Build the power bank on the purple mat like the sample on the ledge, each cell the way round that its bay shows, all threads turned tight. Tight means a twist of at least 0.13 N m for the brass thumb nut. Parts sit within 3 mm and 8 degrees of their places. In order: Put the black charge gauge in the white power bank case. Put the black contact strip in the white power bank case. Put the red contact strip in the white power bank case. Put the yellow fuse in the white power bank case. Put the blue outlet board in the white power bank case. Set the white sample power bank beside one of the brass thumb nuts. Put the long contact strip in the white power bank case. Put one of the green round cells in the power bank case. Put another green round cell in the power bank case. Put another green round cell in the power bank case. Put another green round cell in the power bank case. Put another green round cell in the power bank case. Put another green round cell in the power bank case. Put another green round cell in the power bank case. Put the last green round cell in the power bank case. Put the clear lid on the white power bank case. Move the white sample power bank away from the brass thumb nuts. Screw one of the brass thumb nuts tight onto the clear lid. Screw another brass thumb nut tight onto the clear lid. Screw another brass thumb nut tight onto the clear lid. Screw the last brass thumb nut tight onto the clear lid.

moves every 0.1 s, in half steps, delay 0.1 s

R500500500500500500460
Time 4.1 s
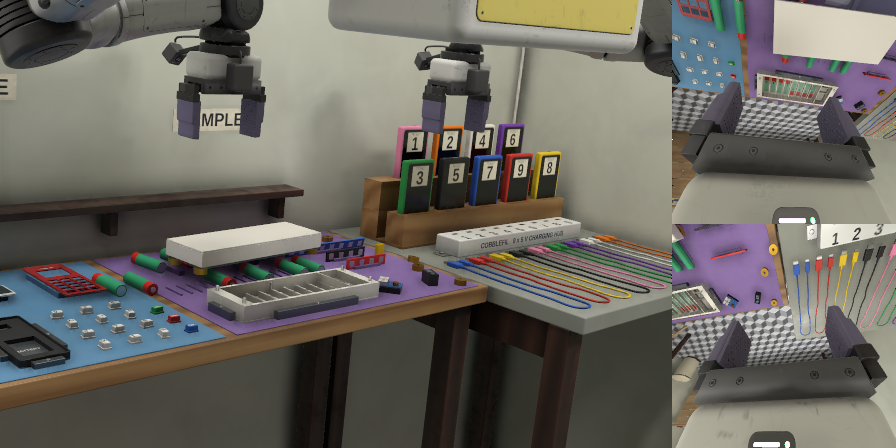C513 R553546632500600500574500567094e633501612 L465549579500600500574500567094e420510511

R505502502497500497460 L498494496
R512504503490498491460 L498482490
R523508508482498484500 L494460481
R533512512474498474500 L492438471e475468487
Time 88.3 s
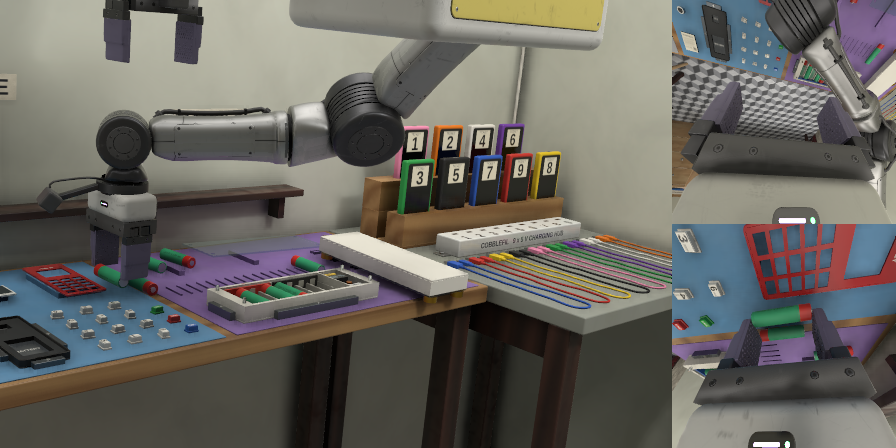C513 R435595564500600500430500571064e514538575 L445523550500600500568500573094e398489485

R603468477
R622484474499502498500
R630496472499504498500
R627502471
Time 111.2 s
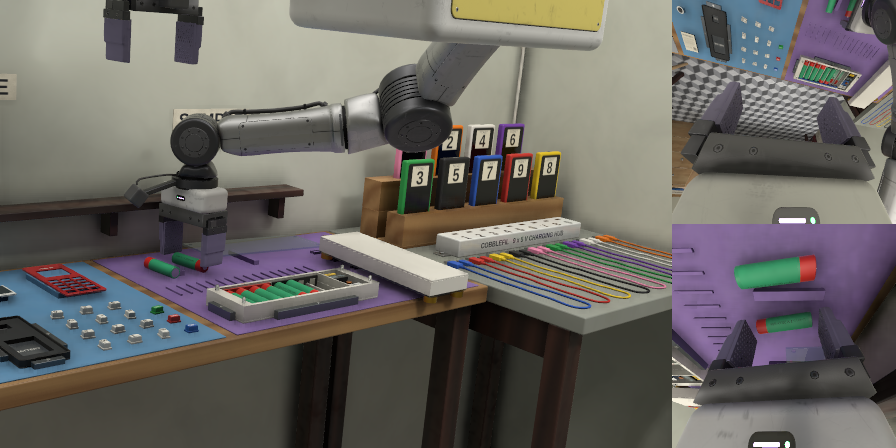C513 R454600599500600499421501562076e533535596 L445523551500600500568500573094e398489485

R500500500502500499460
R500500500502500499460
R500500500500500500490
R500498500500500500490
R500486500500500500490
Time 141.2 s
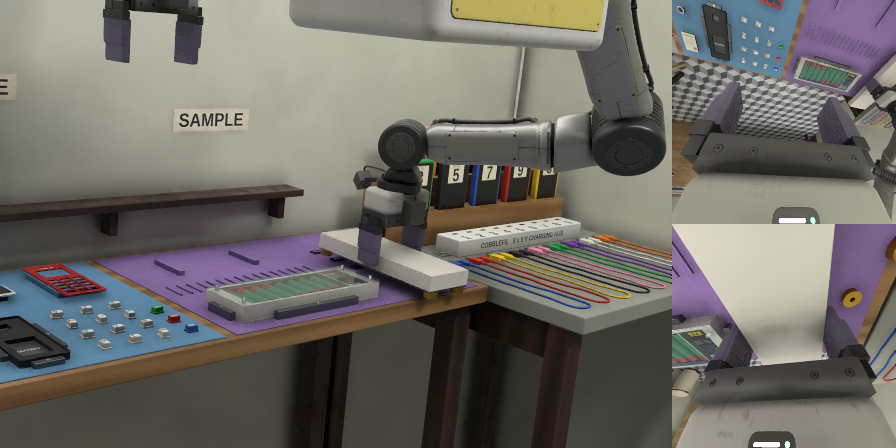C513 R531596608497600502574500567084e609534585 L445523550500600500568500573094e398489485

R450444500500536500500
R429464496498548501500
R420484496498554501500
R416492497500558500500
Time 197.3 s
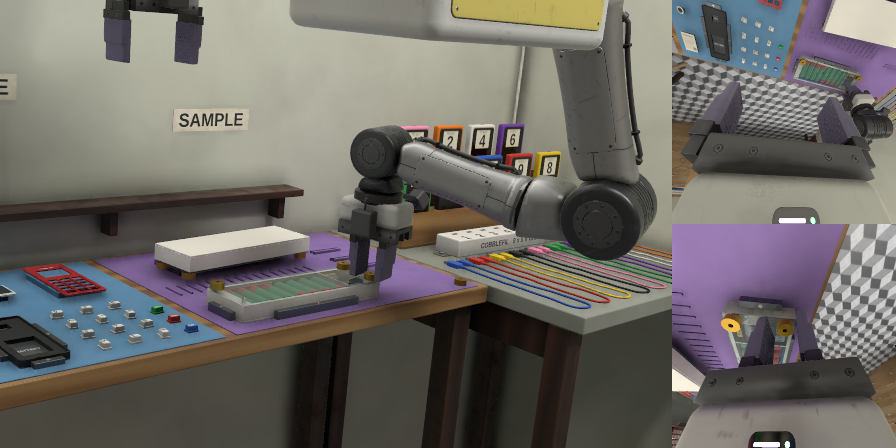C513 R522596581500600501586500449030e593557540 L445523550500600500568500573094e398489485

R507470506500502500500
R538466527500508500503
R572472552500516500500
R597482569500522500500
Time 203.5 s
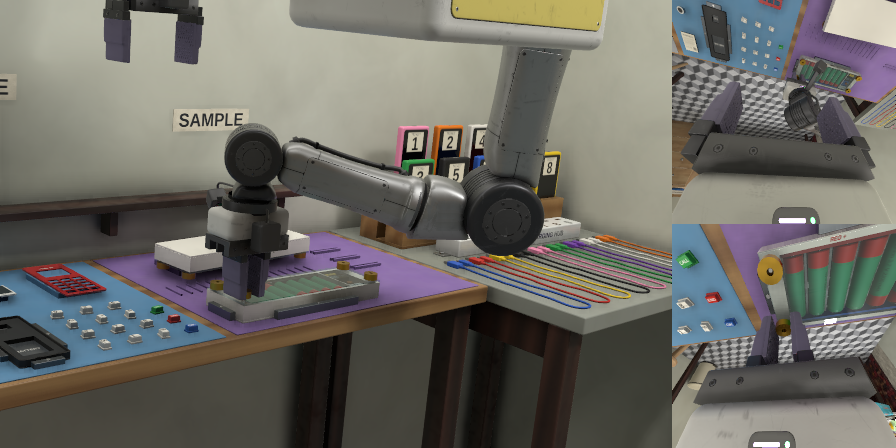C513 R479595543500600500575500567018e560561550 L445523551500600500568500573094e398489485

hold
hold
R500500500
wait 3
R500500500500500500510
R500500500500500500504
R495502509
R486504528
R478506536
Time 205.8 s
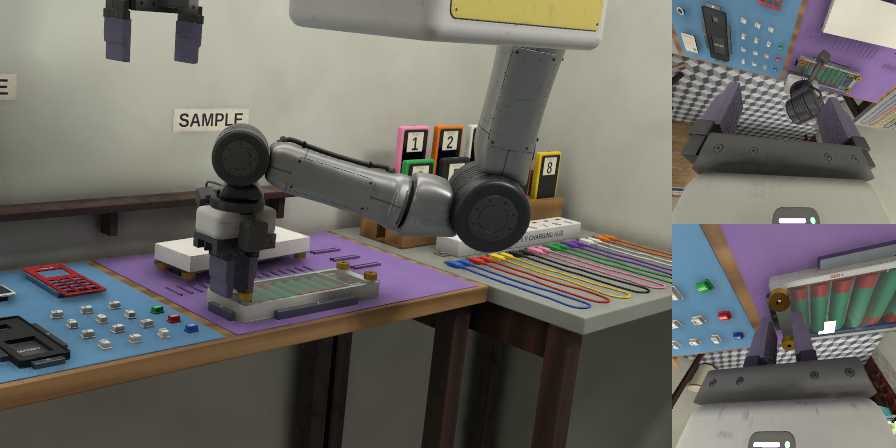C513 R475596546500600501574500567023e556560551 L445523551500600500568500573094e398489485

R546502460
R514502507
R470500557
R445498565
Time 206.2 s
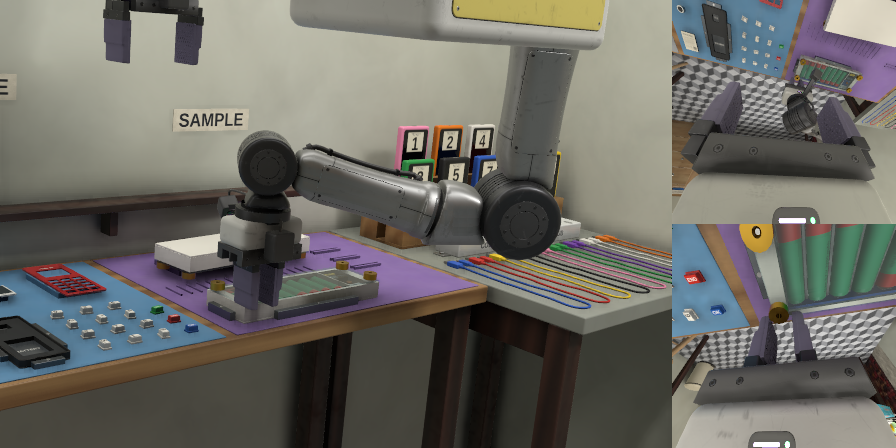C513 R483596539500600500574500567023e564561549 L445523550500600500568500573094e398489485

R453498538
R485498491
R532500443
R555502435
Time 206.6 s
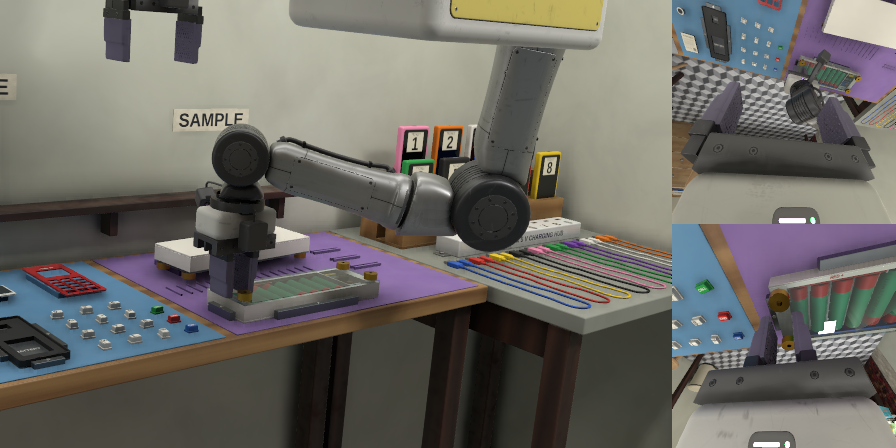C513 R475596546500600501574500567023e556560551 L445523551500600500568500573094e398489485

R546502460
R513500510
R469500555
R445500565e449494537
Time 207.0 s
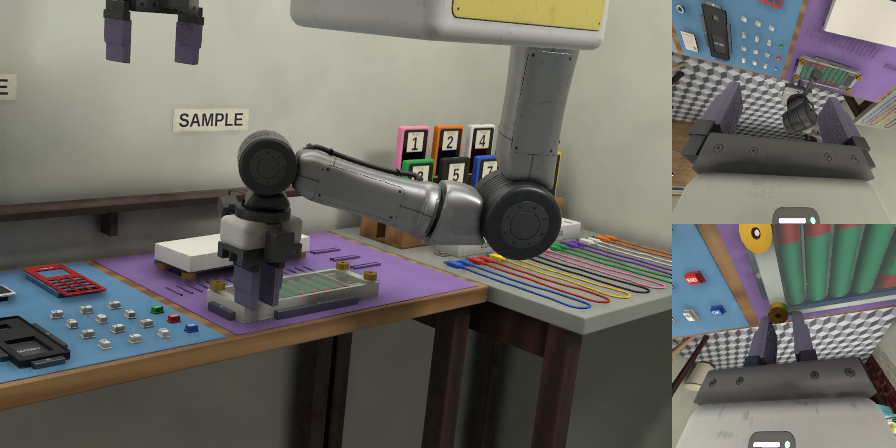C513 R483596539500600500574500567023e564561548 L445523550500600500568500573094e398489485

R453498538
R484498489
R530500443
R555502435
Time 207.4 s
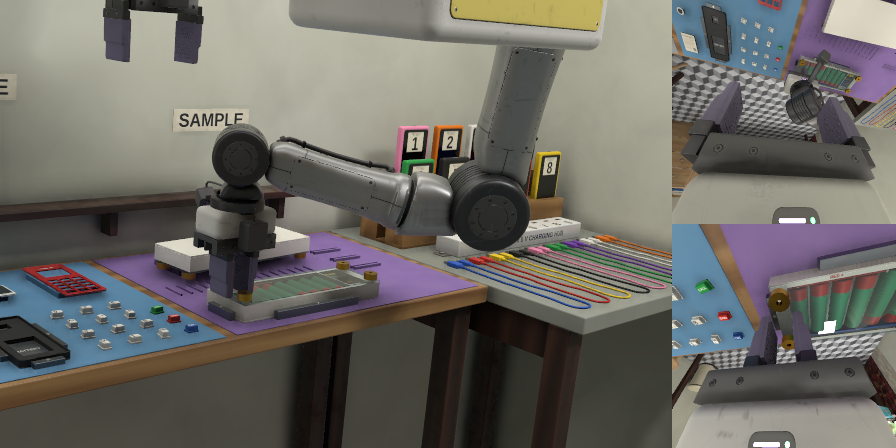C513 R475596546500600501574500567023e556560552 L445523551500600500568500573094e398489485

R546502460
R515500509
R469500555
R445500565
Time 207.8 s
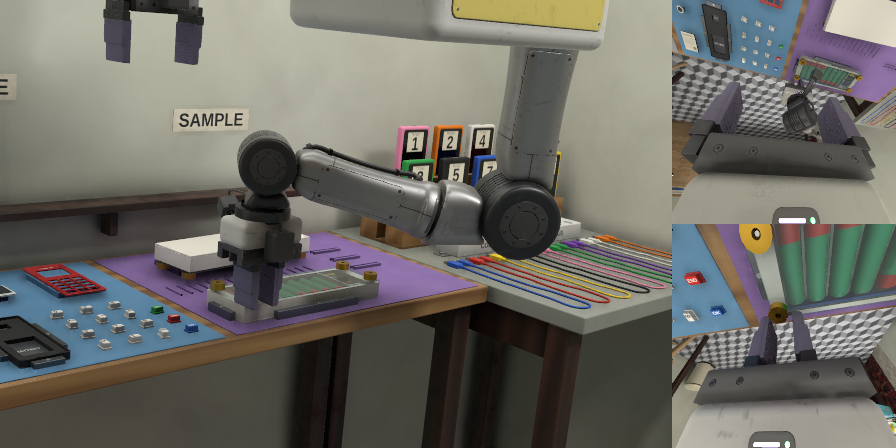C513 R483596539500600500574500567023e564561549 L445523550500600500568500573094e398489485

R453498538
R485498491
R529500442
R555502435
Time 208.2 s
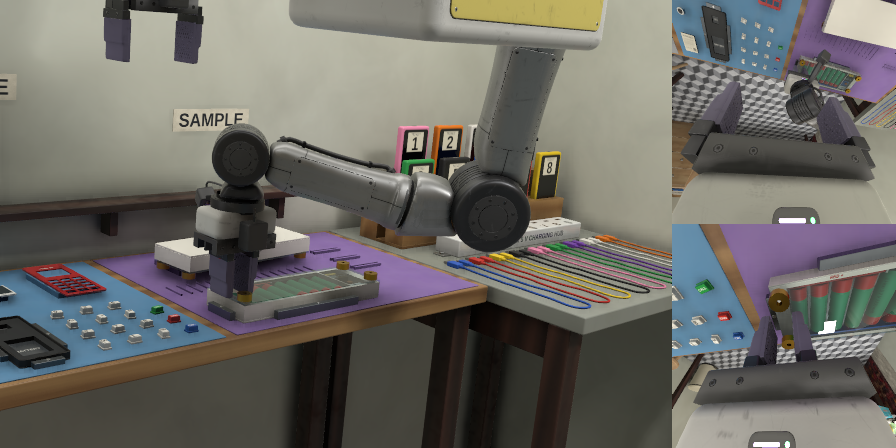C513 R475596546500600500574500567023e556560551 L445523551500600500568500573094e398489485

R546502460e544502490
R515500509e517498514
R469500555e474496531
R445500563
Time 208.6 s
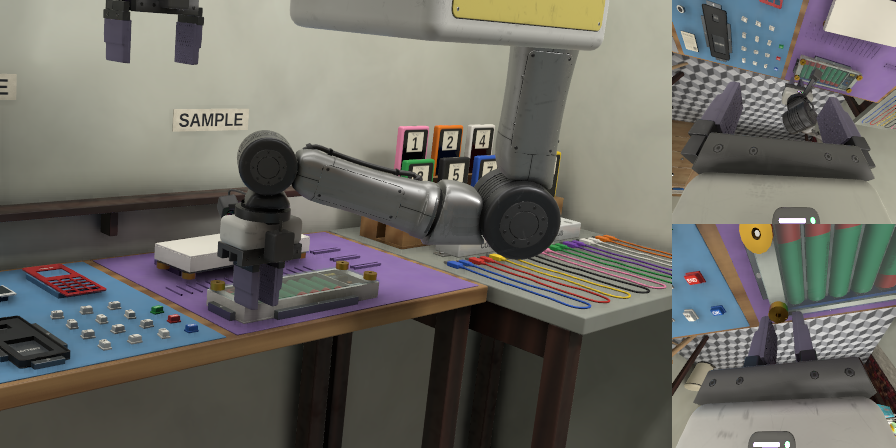C513 R484596538500600500574500567022e564561549 L445523550500600500568500573094e398489485

R453498538
R481498497
R518502471
R534502472
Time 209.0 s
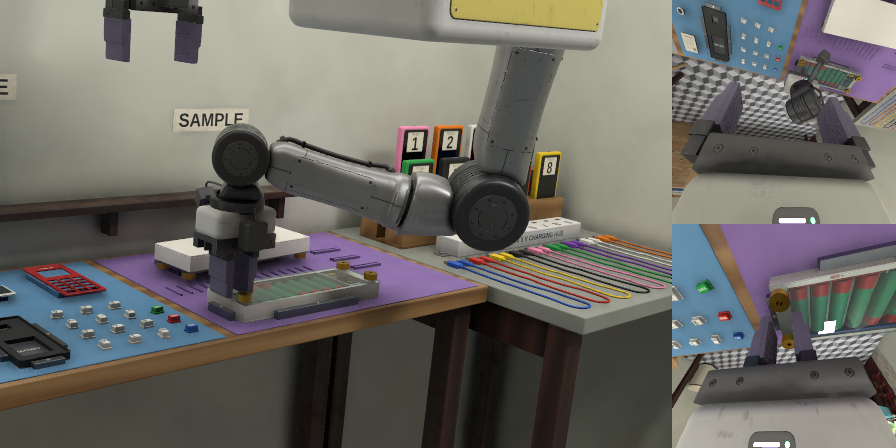C513 R475596547500600500574500567023e556560552 L445523551500600500568500573094e398489485

R524500479
hold
hold
hold
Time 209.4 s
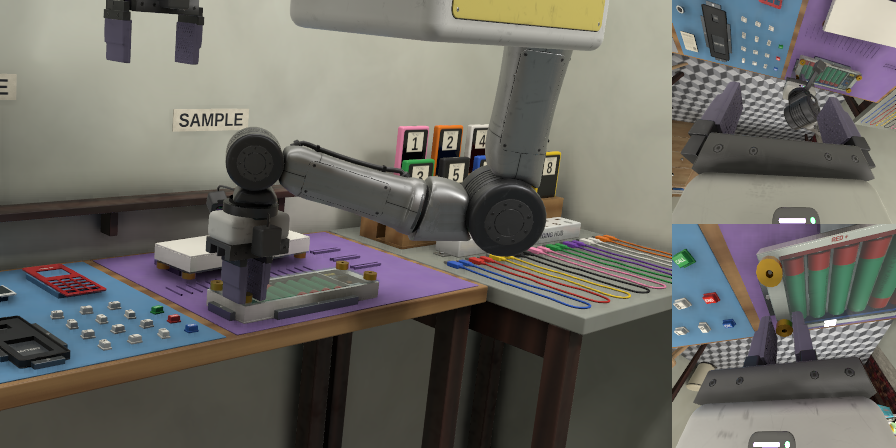C513 R479596543500600500574500567022e560561550 L445523550500600500568500573094e398489485

R493502518
R482502534
R476500521
R485498496
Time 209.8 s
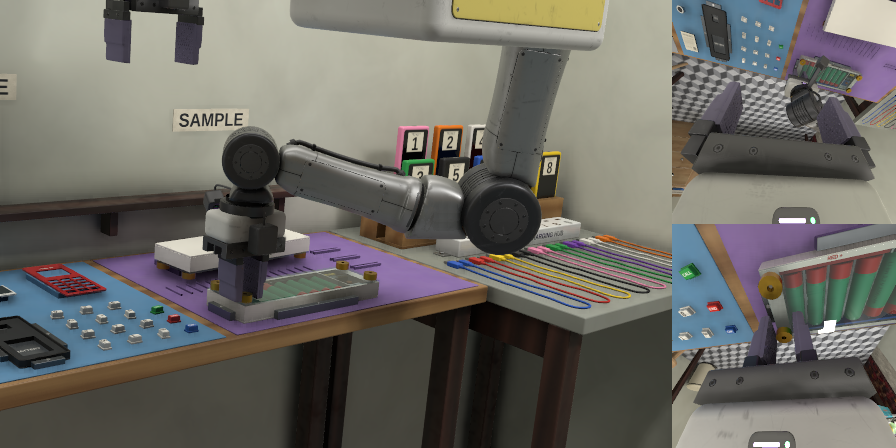C513 R477596546500600500574500567023e558560552 L445523550500600500568500573094e398489485

R516500461
R544500442
R546500454
R525500492
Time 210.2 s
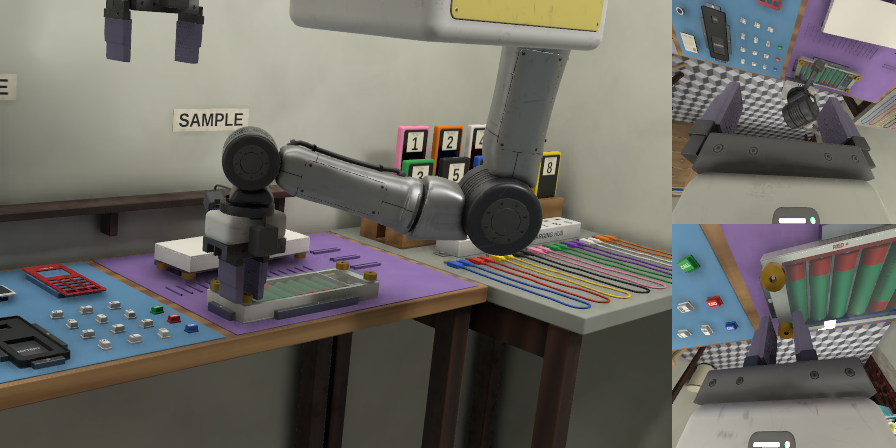C513 R480596541500600501574499567023e561561549 L445523551500600500568500573094e398489485

R484500538
R454500561
R455500541
R476498504
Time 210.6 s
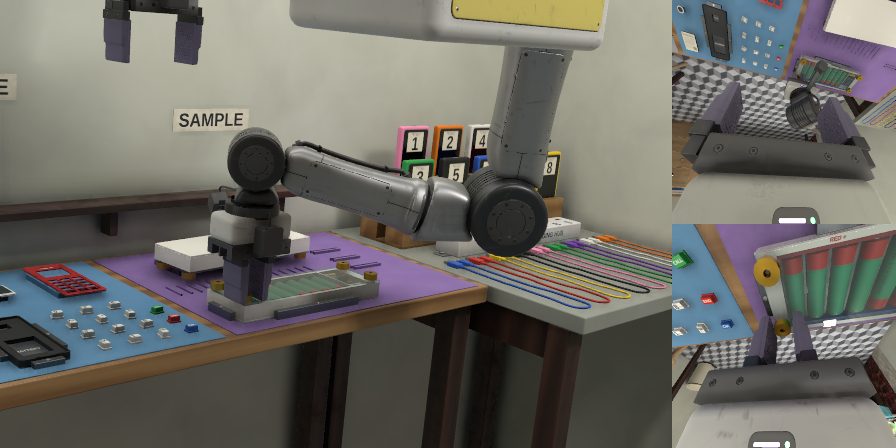C513 R478596545500600500574500567023e559561551 L445523550500600500568500573094e398489485

R516500461e510502487
R546502441
R546500456
R526500491
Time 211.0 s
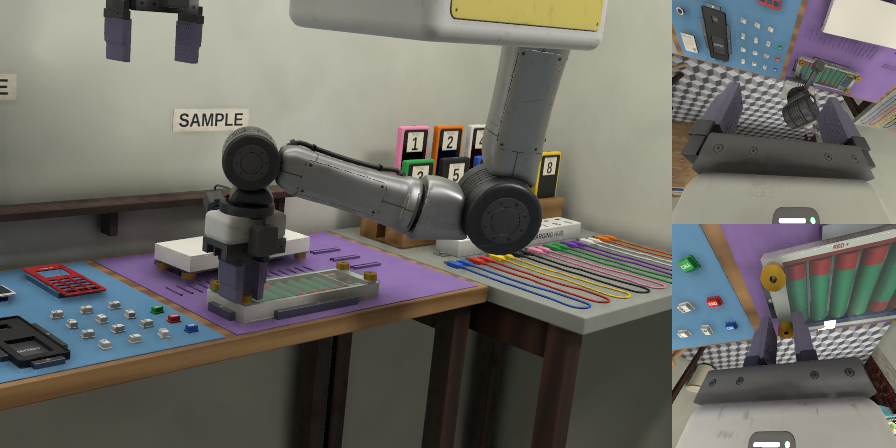C513 R480596541500600501574499567023e561561549 L445523551500600500568500573094e398489485

R485500537
R454500559
R452500545
R473498507
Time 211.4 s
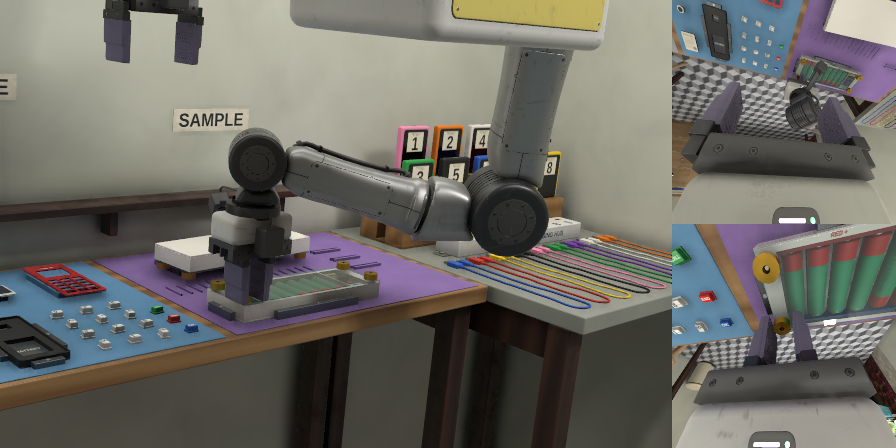C513 R479596544500600500574500567023e560560551 L445523550500600500568500573094e398489485

R516500461
R548502440
R550502450
R528502488
